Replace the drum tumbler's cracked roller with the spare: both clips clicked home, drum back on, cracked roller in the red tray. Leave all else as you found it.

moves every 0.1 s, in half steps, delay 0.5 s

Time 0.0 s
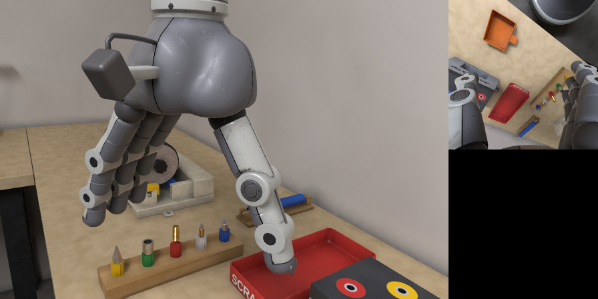C517 R493537319500600500412500548152t500408676i530590678m500590678r470590678e420410286

hold
B504500505
B513500516
B525501532
R500502506 B537502547
B546502557
R499500504 B552503563
B554503568
B553503567
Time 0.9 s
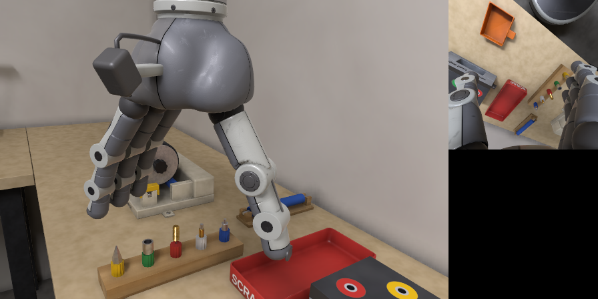C517 R493537326500600501411500545152t500408676i530590678m500590678r470590678e421410290

B549503562
B543502554
B533502541
B522501527
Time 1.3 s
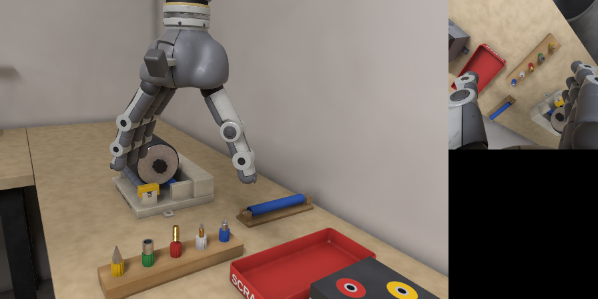C517 R486537367500600500404500527152t500408676i530590678m500590678r470590678e423410315

B509501510
R503498494
hold
hold
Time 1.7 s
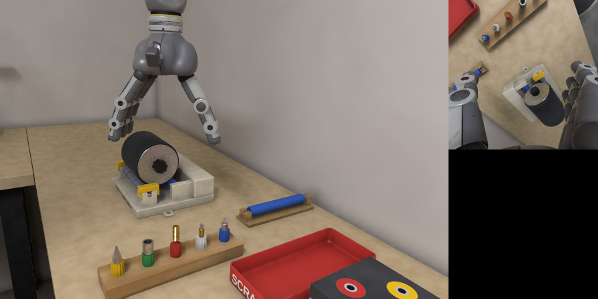C517 R473537406500600500400500510152t500408676i530590678m500590678r470590678e419410345

hold
hold
hold
R494500517500518500500t500507500i500493500m500493500r500493500
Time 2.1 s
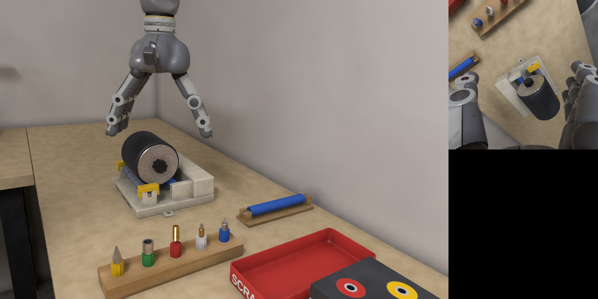C517 R471537412500600500400500507152t500408676i530590678m500590678r470590678e418410352

R486500535500536500500t500512500i500488500m500488500r500488500
R486502535500548500500i500489500m500489500r500489500
R489502527500554500500t500509499i500491499m500491499r500491499
R491500523500556500500t500501501i500499500m500499500r500499500
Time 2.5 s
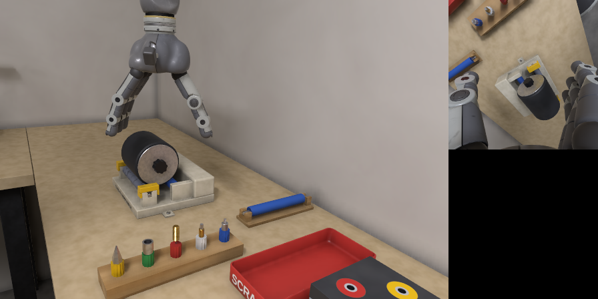C517 R470537412500600500400500506152t500408676i530590678m500590678r470590678e418410352

R491500523500556500500t500513503i500494501m500494501r500494501
R491502523500556500500t500500499i500499500m500499500r500499500
R490502523500556500500t500501499
R490502523500556500500t500500499i500499500m500499500r500499500
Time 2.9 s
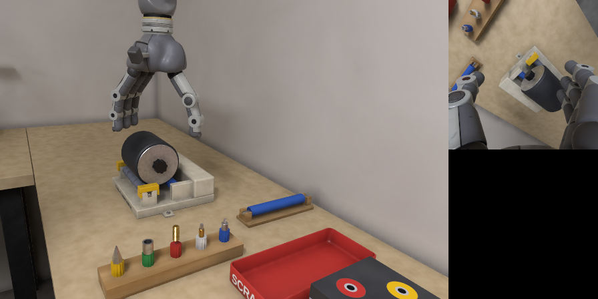C517 R468537418500600500406500535136t500419676i530578679m500578679r470578679e417411355

R491502523500556500500t500516502i500491501m500491501r500491501
R491504523500556500500t500504500i500498500m500498500r500498500
R492504521500556500500t500498498i500502499m500502499r500502499
R491504523500556500500t500492498
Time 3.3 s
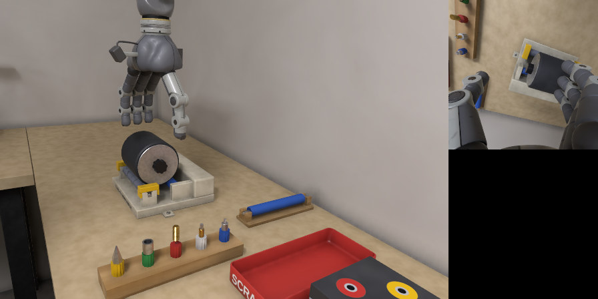C517 R466538423500600500430500572126t500425678i530574679m500574679r470574679e415412360

R491504523500556500500
R490504523500556500500
R491504523500556498500
R491504523502556498500
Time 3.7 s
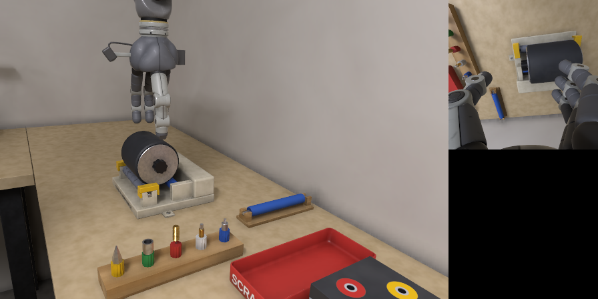C517 R464538428500600500463500593115t500431678i530569679m500569679r470569679e413413365

R491504523502554500500
R492506521500554500500
R491506523500556500500
R490506523500556500500
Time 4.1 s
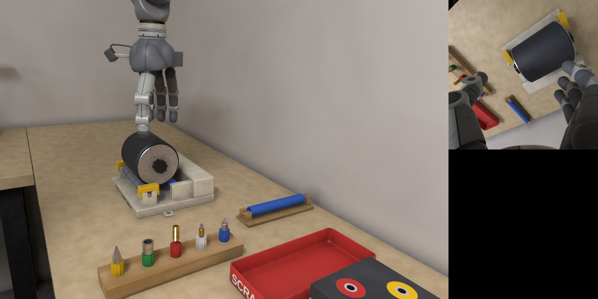C517 R462539434500600500512500599127t500424676i530574678m500574678r470574678e411415369

R490506523500554500500
R489508529500548500500
R488510533500538500500
R492508521500522500500
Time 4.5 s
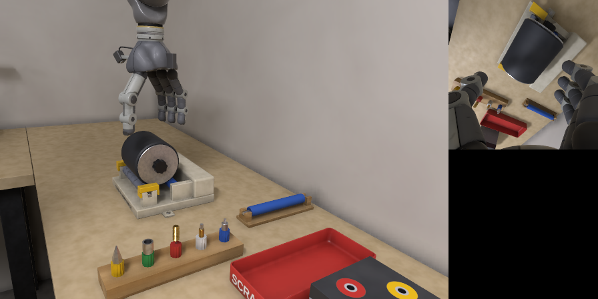C517 R460541439500600500553500585127t500424676i530574678m500574678r470574678e408417374

R497502506
hold
hold
R499524494
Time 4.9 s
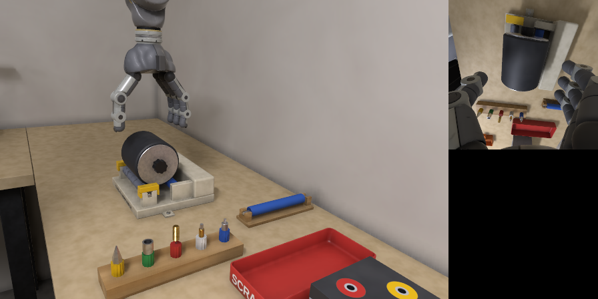C517 R458542445500600500581500558127t500424676i530574678m500574678r470574678e404421380

R497548488
R499568490
R501574494502502498500
R498568498
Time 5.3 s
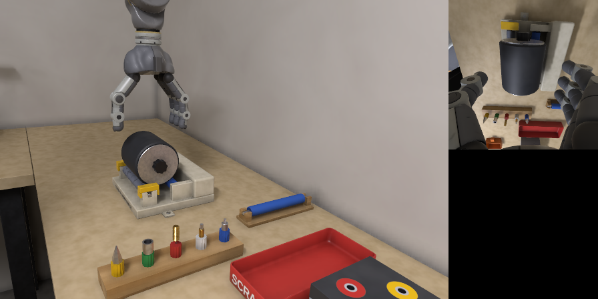C517 R457543447500600500585500553127t500424676i530574678m500574678r470574678e404422382

R498552498500500500500
R500536500
R500524500
R500510500
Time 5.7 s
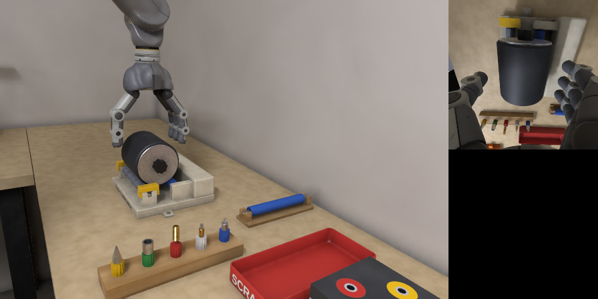C517 R457554445500600500585500553127t500424676i530574678m500574678r470574678e405425385

hold
R500500500
hold
Rt500505500i500495500m500495500r500495500
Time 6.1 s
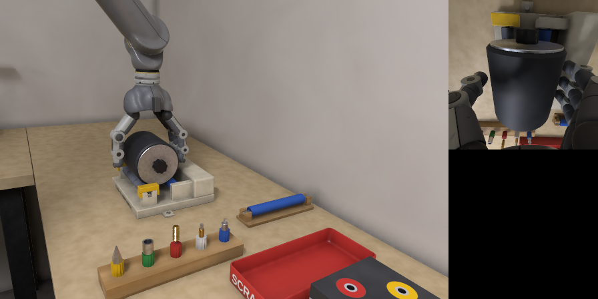C517 R457565445500600500585500552127t500424676i530574678m500574678r470574678e407430389

Rt500506500i500494500m500494500r500494500
hold
Ri500494500m500494500r500494500
Ri500494500m500494500r500494500
Ri500494500m500494500r500494500
Rt500503499i500494500m500494500r500494500
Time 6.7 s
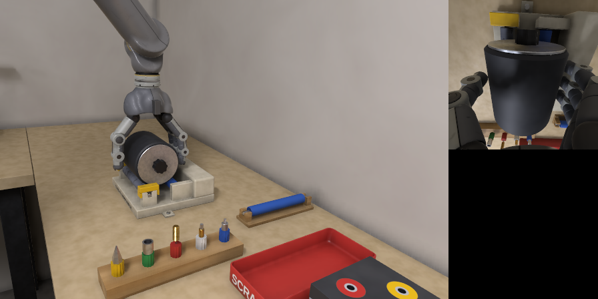C517 R457566445500600500585500552126t500424676i530574678m500574678r470574678e408431390

Rt500504499i500499500m500499500r500499500
Rt500504500
Rt500504500
Rt500505500
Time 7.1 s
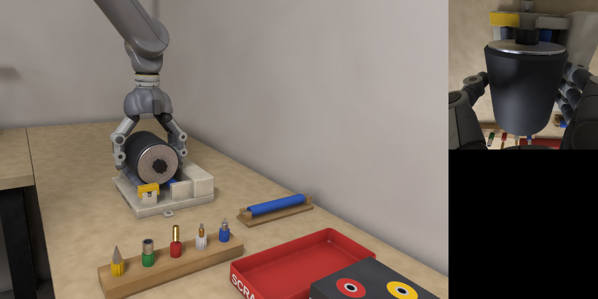C517 R457566445500600500585500552114t500429676i530566678m500566678r470566678e408431390

Rt500505500
Rt500499500i500499500m500499500r500499500
Rt500508501i500493501m500493501r500493501
Rt500518501i500488501m500488501r500488501
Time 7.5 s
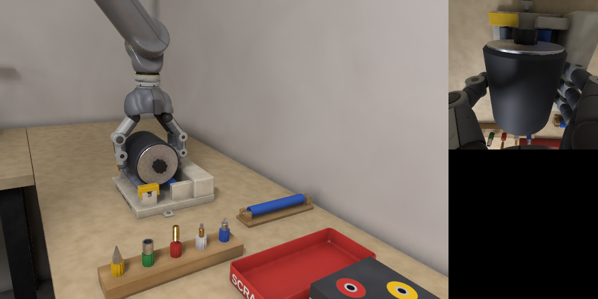C517 R457566445500600500585500552108t500433676i530564678m500564678r470564678e408431390

Rt500527499i500484500m500484500r500484500
R498496498
R500478498i500485500m500485500r500485500
R498456502
R482436518t500526498
R462432534
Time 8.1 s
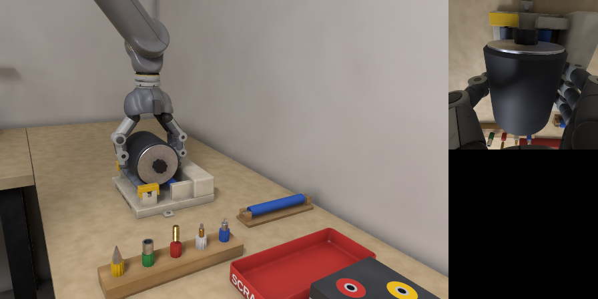C517 R457566445500600500585500552103t500436676i530563678m500563678r470563678e408431390

R440456552
R427484563
R420498568
R420498570
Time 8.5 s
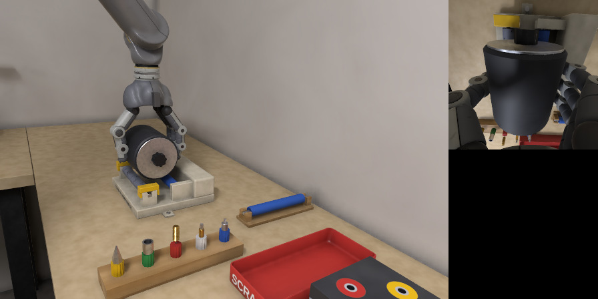C517 R456560445500600500585500552102t500436676i530562678m500562678r470562678e407429388

R422498568
R423498566
R422498568
R420496568
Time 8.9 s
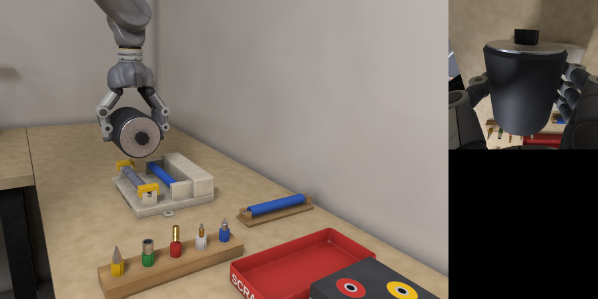C517 R442552457500600500585500552102t500437676i530562678m500562678r470562678e399427388

R423498566
R425500566
R425514564
R429532561
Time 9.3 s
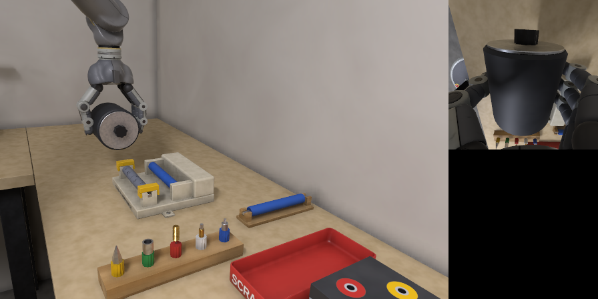C517 R427553470500600499585500552102t500437676i530562678m500562678r470562678e391432395

R447558547
R465578530
R484582514
R498572504
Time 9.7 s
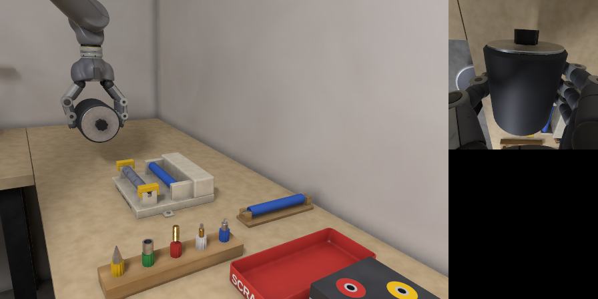C517 R407553488500600499585500552102t500437676i530562678m500562678r470562678e384440401

R504550498
R502530498
R502512498
R500502498
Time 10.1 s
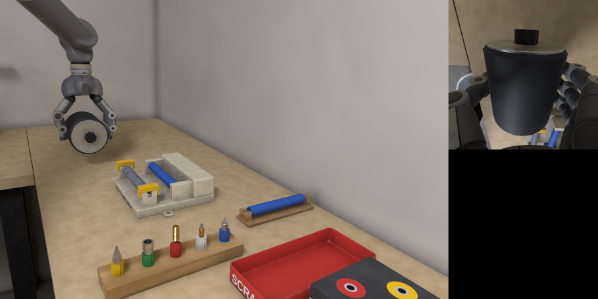C517 R396568497500600499585500552102t500437676i530562678m500562678r470562678e379454409

hold
hold
R500502498t500513500i500493500m500493500r500493500
Rt500499500i500500501m500500501r500500501
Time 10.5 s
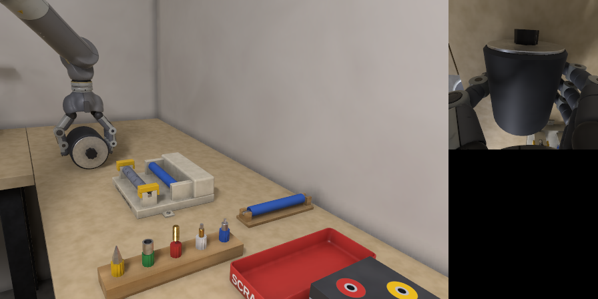C517 R396578497500600500585500552102t500437676i530562678m500562678r470562678e379461412

Rt500499500i500502500m500502500r500502500
Rt500498500i500503500m500503500r500503500
Rt500497500i500503500m500503500r500503500
Rt500492500i500507500m500507500r500507500
Rt500488500i500510500m500510500r500510500
Rt500491500i500508500m500508500r500508500
hold
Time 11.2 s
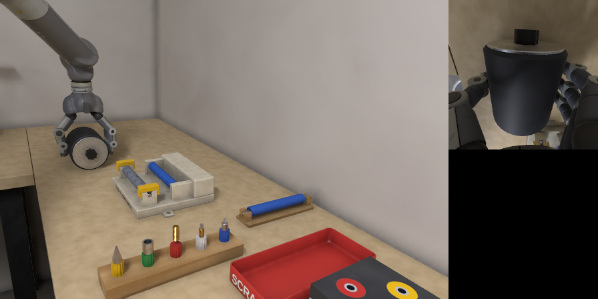C517 R396578497500600500585500552106t500435676i530564678m500564678r470564678e379461412

hold
hold
hold
R500488500
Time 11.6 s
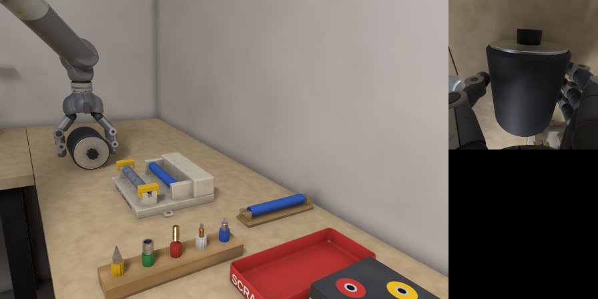C517 R396578497500600500585500552122t500427676i530572678m500572678r470572678e379461412

R500472500
R500450500
R500428500
R502418500
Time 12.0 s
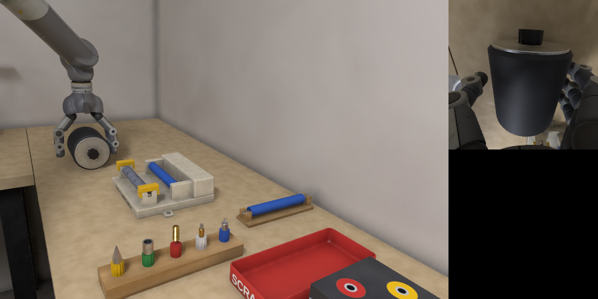C517 R396578497500600500585500552127t500424676i530574678m500574678r470574678e379461412

R502424500
R500448500
R498478500
R500496500
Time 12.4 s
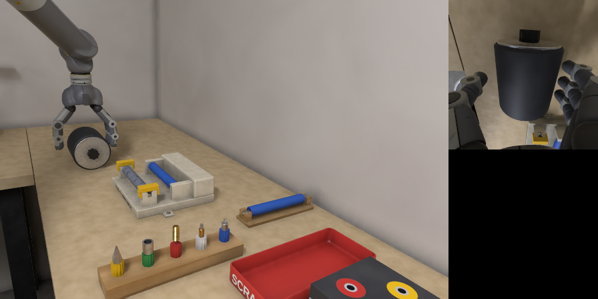C517 R396570497500600500585500552128t500423676i530574678m500574678r470574678e379458411

hold
hold
hold
hold
